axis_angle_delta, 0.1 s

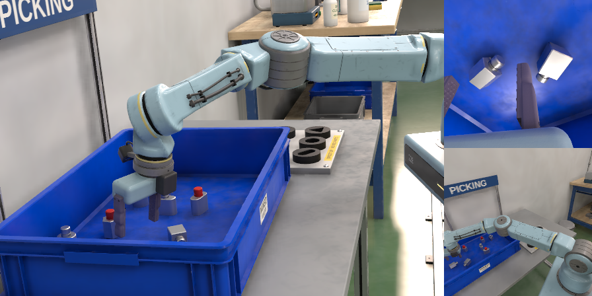R 741 209 75, 15 -11 -98, -69 -73 -2, 69. Base. Camera 652 1331 542, -4 -95 -30, -99 7 -8

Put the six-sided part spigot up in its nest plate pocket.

position: -0.4 -0.3 0.5; rotation: 0.45 0.44 -0.78 9.7
base: 0.0 0.0 0.0
